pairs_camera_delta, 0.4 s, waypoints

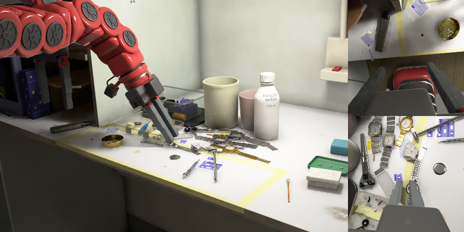R -7 42 1004, 50 83 23, -46 48 -75, 12. L -275 -36 1027, 5 94 32, 76 18 -63, 80. Camera 391, -5 -94 -33

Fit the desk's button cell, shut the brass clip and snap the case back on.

R: position x=+2 y=+1 z=+2 | L: position x=+0 y=+0 z=+0 rotation rx=+0.1 ry=+0.0 rz=+0.0
